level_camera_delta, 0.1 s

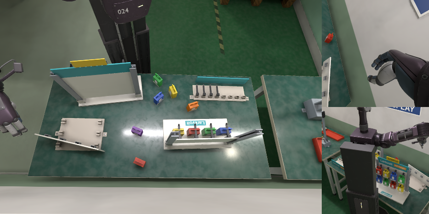R -398 492 116, -17 95 -25, 54 -13 -83, 24, tips 13 21 104, 20 58 105, 5 57 105, -8 34 55, -18 33 50. Base. Camera 920, 4 94 34, 100 -4 0

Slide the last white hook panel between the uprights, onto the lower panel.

R501500500500500500499t500500500i500500500m500500500r500500500l500500500 B498491497
